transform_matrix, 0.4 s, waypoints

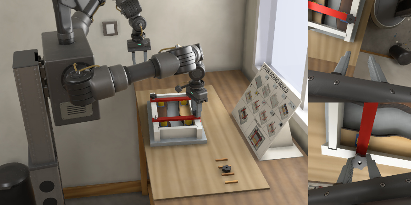R 579 -28 990, 0 0 -100, -20 98 0, 30. L 399 288 1136, 0 0 -100, -99 14 0, 42. Base. Camera -15 -1609 1904, 22 86 -45, 96 -26 -4
right matrix: -0.979 -0.204 0.002 0.579 -0.204 0.979 -0.002 -0.028 -0.001 -0.002 -1.000 0.990; gripper: 0.030
left matrix: -0.140 -0.990 0.003 0.399 -0.990 0.140 0.002 0.288 -0.003 -0.002 -1.000 1.136; gripper: 0.042
base: 0.000 0.000 0.000

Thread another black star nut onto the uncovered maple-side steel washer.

right matrix: -0.979 -0.204 0.001 0.579 -0.204 0.979 -0.002 -0.027 -0.001 -0.003 -1.000 0.989; gripper: 0.043
left matrix: -0.143 -0.990 0.001 0.400 -0.990 0.143 0.002 0.288 -0.003 -0.001 -1.000 1.135
base: 0.000 0.000 0.001
